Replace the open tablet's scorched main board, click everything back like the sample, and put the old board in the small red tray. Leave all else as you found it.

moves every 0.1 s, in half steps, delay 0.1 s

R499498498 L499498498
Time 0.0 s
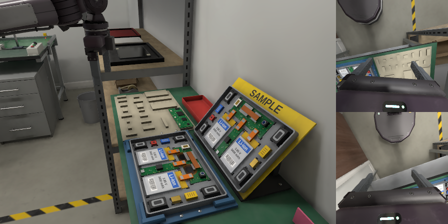C528 R429560296500600500501500600110e350521254 L447562420500600500501500600110e368520378

B503500502
B510499509
B520498517
B530497525
B538497531
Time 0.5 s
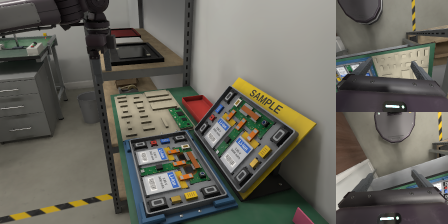C528 R437559299500600500496500600110e361522254 L449562425500600500496500600110e373520378

R504502499 B544497537
B547497540
B548497541
B547497540
B545497537
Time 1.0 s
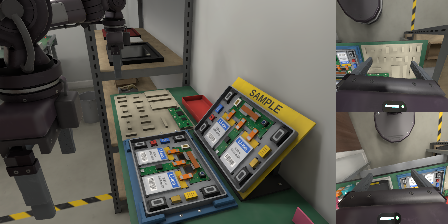C528 R465560313500600500481500598110e395521257 L458562439500600500481500598110e388520382

B540498533
B532498527
B523498520
B514498512
hold
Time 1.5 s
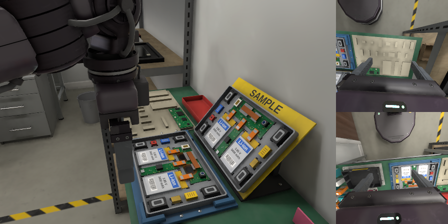C528 R480560325500600500472500596110e416521262 L462563449500600500472500596110e397520385

hold
hold
hold
hold
hold
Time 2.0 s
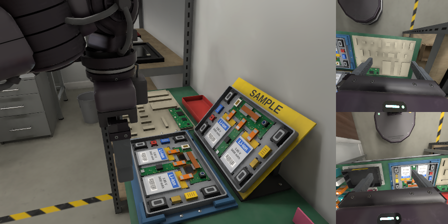C528 R480560324500600500472500596110e416521262 L461562449500600500472500596110e398520385

hold
hold
hold
hold
hold
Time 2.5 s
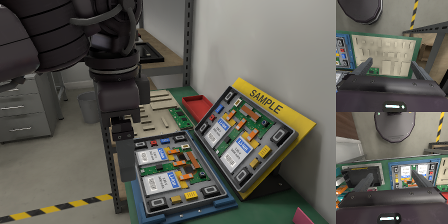C528 R480560324500600500472500596110e416521262 L461562449500600500472500596110e398520385

L507498497502502500500
L517496496504508499500
L533494491507516497500
L548492487509524496500
L564488482512530495500
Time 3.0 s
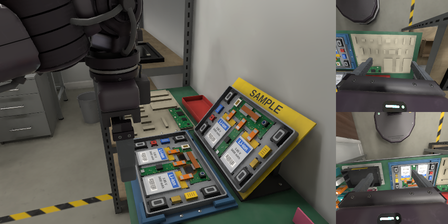C528 R480560324500600500472500596110e416521262 L468562448502600504483496599110e399520387

L577486477514538493500
L592484468516544492500
L603484456518550492500
L610482444521556491500
L613482430523562489500
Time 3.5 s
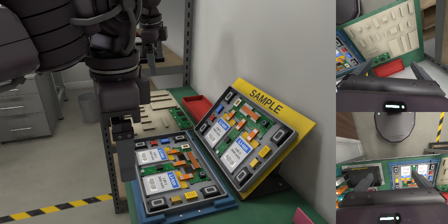C528 R480560324500600500472500596110e416521262 L495558438513598517526480594110e406518390

L612482416523568489500
L612482401523574489500e536484521
L611476388524576485500e539480528
L607464379523578481500e541476528
L599456367523582481500e543472529
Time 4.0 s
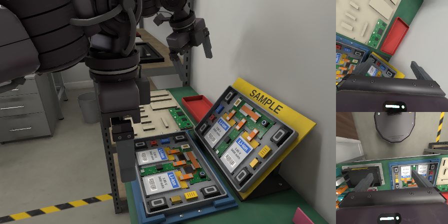C528 R480560324500600500472500596110e416522262 L526552411539590521574456550110e415513397

L578462360523582483500e543468529
L552478358520582486500e540466530
L522498361518582492500e538464532
L497514374519580498500e536462531
L475524396519576505500e536458531
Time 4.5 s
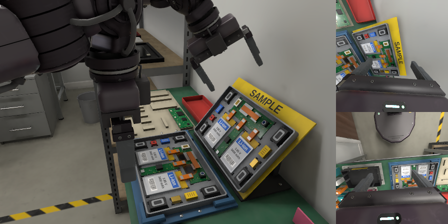C528 R480560324500600500472500596110e416522262 L537549374556583500580445476110e425504405

L461530421520572509500e533456533
L449536445520566511500e530454532
L439542469519558515500e526454531
L430548492518552519500e524454528
L425550513519546523500e523456526
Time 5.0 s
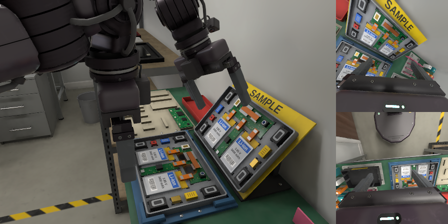C528 R480560324500600500472500596110e416521262 L523560361541590487556463426110e432492414

L423546529519540525500e519458523
L424542542516534526500e514462520
L425536548514528526500e512464517
L430528553515522524500e511466515
L436522553513518522500e509472512
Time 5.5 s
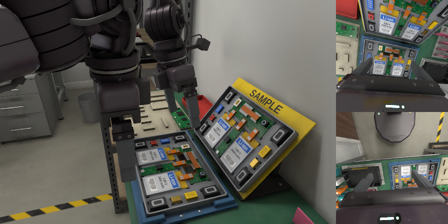C528 R480560324500600500472500596110e416521262 L503572373516598493536488407110e435481420

L443516548509514521500e508476510
L453512540508510518500e507480506
L465506535507506512500e505484503
L474504523506504510500e503488503
L483502512
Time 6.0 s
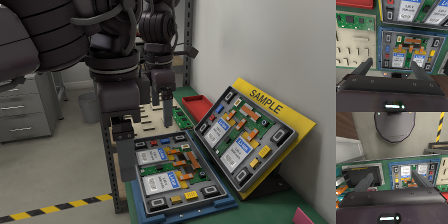C528 R480560324500600500472500596110e416521262 L492575384501600500528499404110e436476423

hold
hold
hold
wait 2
L499496498
L497496495
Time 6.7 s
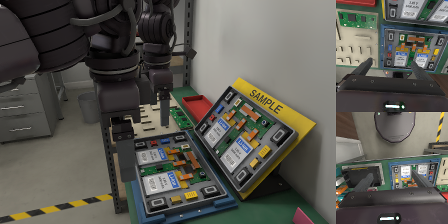C528 R480560324500600500472500596110e416522262 L491575385500600500528500404110e435476423

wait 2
L498498500
L498498500500500500460
R501504504504498491500 L498498500500500500460
R504512509508494481460 L498498500500500500460
R510526519512492476460 L499498498
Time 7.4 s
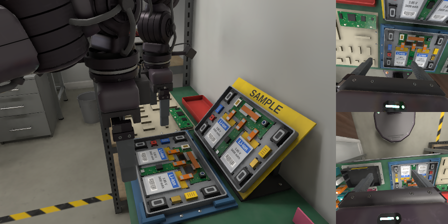C528 R480561325505600502471500596110e416521258 L491575385500600500528500404110e435476424

R517540531515490471460 L499498498500500500460
R523548542516488467500 L499498498500500500460
R524552547517488465500 L499498498500500500460
R522550544519488461460 L500500498500500500460
R520546538519486461460 L498500500500500500460
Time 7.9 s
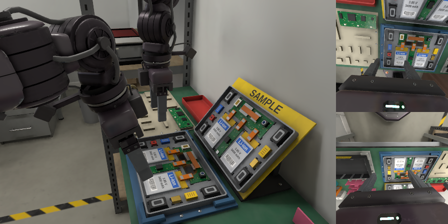C528 R486573335532593517461497592076e429518244 L491575384500600500528500404054e436476423

R517540531519486461460 L496498499
R514534526519488461460
R509526521517488465460
R507518516516488467460 L498498500
R505510512513490470462
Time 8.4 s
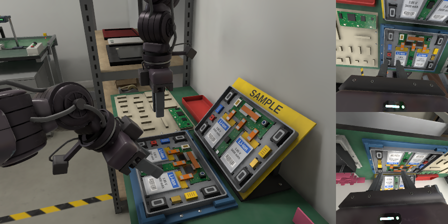C528 R490583343558573536449498586037e439515241 L491575384500600500528500404021e435476424

R503506507511492478500
R500502502507496487500
hold
R498500500500500498500
hold
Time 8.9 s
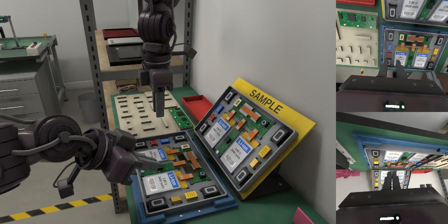C528 R491584344566561544445500583003e438515242 L491575384500600500528500404021e436476423

hold
hold
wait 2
R498496500e503508497 Le504506499
Re503514495 Le504510501
Re504518493 L498496500e503512503
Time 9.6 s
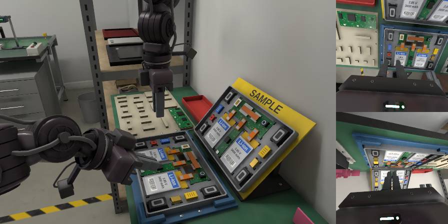C528 R491584345566561544445500583003e439517241 L491575384500600500528500404021e436477424

Re504520493 Le503514503
Re504524491 Le501518502
Re506528491 Le503520505
Re506530491 Le503522505
Re506532491 Le503524505
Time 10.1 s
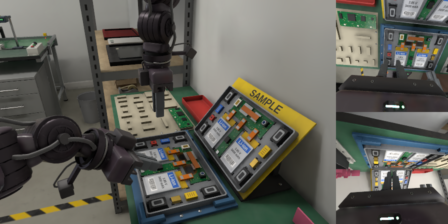C528 R491584345566561544445500583003e440524239 L491575384500600500528500404021e435482426

Re506534491 Le503524505
Re506536491 Le503524503
Re506536493 Le503524503
Re508536494 Le503524503
Re507536496 Le503524503
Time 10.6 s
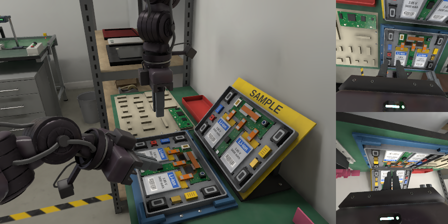C528 R491584345566561544445500583003e441533236 L491575384500600500528499404021e435488428

Re507536496 Le506524501
Re507536497 Le508516502
Re507536497 Le508508502
Re509536498 Le508504502
Re508536500 Le508504502
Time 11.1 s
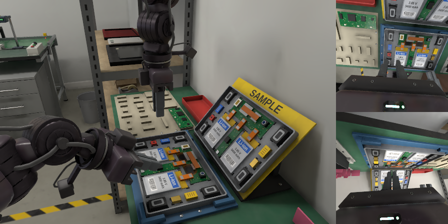C528 R491584345566561544445500583003e443543235 L491575384500600500528500404021e436492430

R498500500e506530501 Le506504499
Re506524501 Le506502499
Re504518501 L498500500e505500497
Re504514501 Le505502497
hold
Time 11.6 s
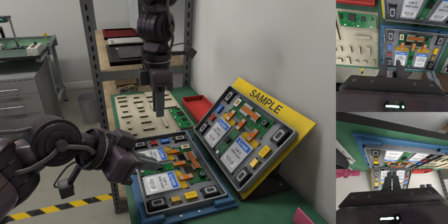C528 R491584345566561544445500583003e444550236 L491575385500600500528500404021e436492430

hold
hold
hold
R502506509 L499502498
R507514522 L501506496e510496492
R513524540 L506512493e512488491
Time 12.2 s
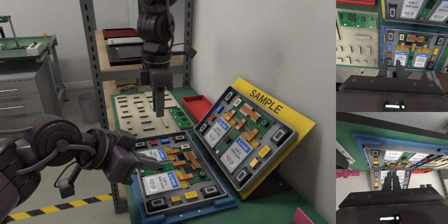C528 R492585346566561544445500583003e444551238 L491575384500600500528500404021e437492430

R518532556 L508516492e518492486
R520534556 L511522488e521496482
R515534549 L513528487e523494479
R509534533 L516530483e529492474
R504528517 L516530483e529494472
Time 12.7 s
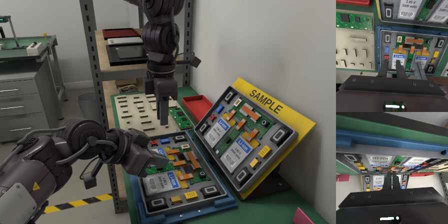C528 R497594360566561543445500584003e445555251 L495581382500600500528500404021e442490425

R501522506 L514530483e525504473
R498516500 L514528483
R497514497 L511528486
R497516497 L511526488
R497524497 L511522490502502500500
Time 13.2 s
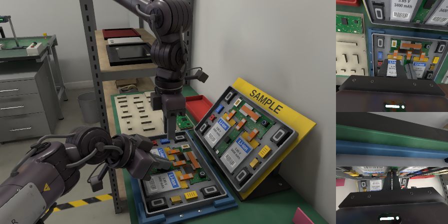C528 R497598361567560544445499584003e444555252 L499590378500600500528500404021e447492420

R497532497 L510518492
R497540497 L507518496
R497544497493498504500 L505516497
R497546497 L504514501
L503512503
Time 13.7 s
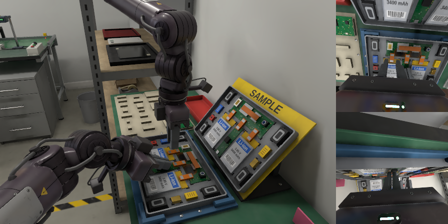C528 R497598362567558546445497583002e443555252 L501594375500600501527501404021e449495416

L501508502
hold
hold
L501500502
hold
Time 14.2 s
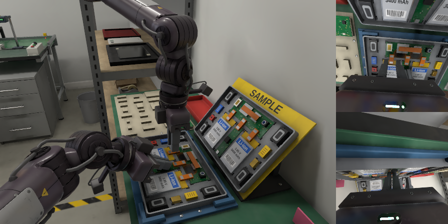C528 R498599362567558546445497583002e443555252 L501596376500600501527501404021e449495416

L500500502
L500502502
L501510504
L501518504
L500520502
L501518502
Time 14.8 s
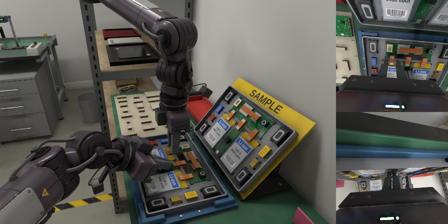C528 R498599362567558546445497583002e443555252 L501598376500600501527501404021e449497415

L501512502
L500508502
hold
hold
L499502504498498500478
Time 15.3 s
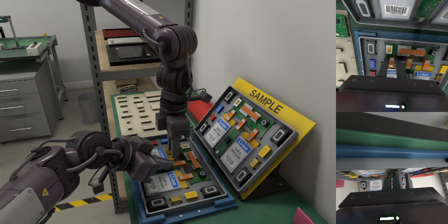C528 R498599362567558546445497583002e443555252 L501601376500600501527501404021e449498415

hold
L499502504500500500500
hold
hold
hold
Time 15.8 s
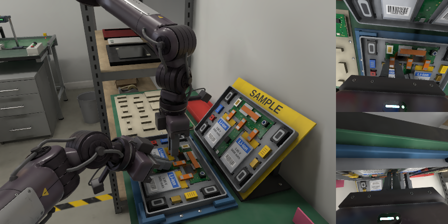C528 R498599362567558546445497583002e443555252 L501601376500600501528500404013e449498415

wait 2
L500490500
L500478500
L500464500
L502456500
L500476502
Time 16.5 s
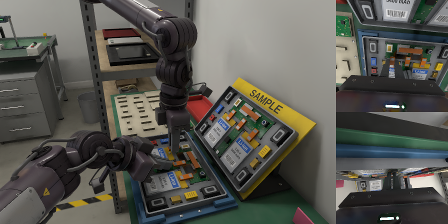C528 R498599362567558546445497583002e443555252 L501595376500600500528500404013e448495417

L501488502
hold
hold
L500500502
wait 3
L501502502
L503502505
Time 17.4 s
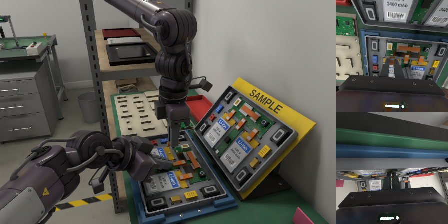C528 R498599362567558546445497583002e443555252 L501593376500600500528500404013e448494417

L501502504
hold
hold
L490502514
L481502528
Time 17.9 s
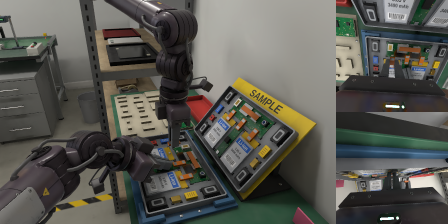C528 R498599362567558546445497583003e443555252 L501593377500600500528500404013e448494418

L463500551
L448500572
L438502582
L435502585
L436500588e427482557
